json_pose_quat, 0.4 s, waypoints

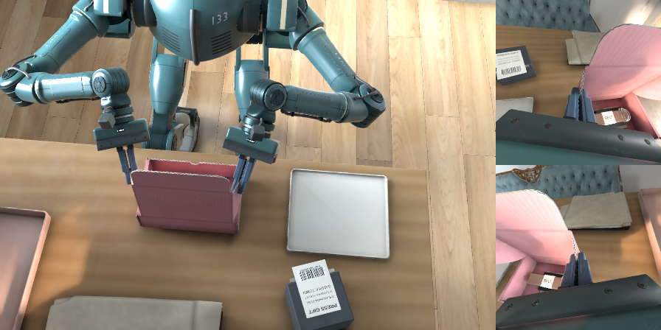R 546 -88 175, 79 25 -56, 32 -95 2, 3. L 548 144 174, 79 -24 -56, -30 -95 -3, 3. Base. Camera 1060 195 1315, -44 -3 -90, -8 100 1
{"right": {"position": [0.546, -0.088, 0.175], "rotation": [0.066, -0.871, -0.146, -0.464], "gripper": 0.003}, "left": {"position": [0.548, 0.144, 0.174], "rotation": [0.060, 0.873, -0.141, 0.464], "gripper": 0.003}, "base": [0.000, 0.000, 0.000]}

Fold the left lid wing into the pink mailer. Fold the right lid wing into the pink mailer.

{"right": {"position": [0.522, -0.076, 0.160], "rotation": [0.017, -0.887, -0.013, -0.460], "gripper": 0.004}, "left": {"position": [0.525, 0.131, 0.156], "rotation": [0.008, 0.888, -0.013, 0.459], "gripper": 0.005}}
